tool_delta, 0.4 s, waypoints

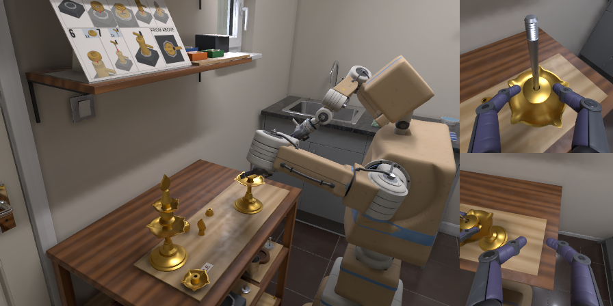R 244 522 1283, -66 71 25, 35 0 94, 33, tips 0 -25 146, 0 24 146. L 112 586 1125, -38 63 68, 87 0 49, 54, tips 0 36 146, 0 -35 146. Base. Camera 1550, 2 40 92, 100 -4 0

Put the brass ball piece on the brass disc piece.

R500500500t500500499i500500500 L500500482500500500503t500501500i500498500 B500500500
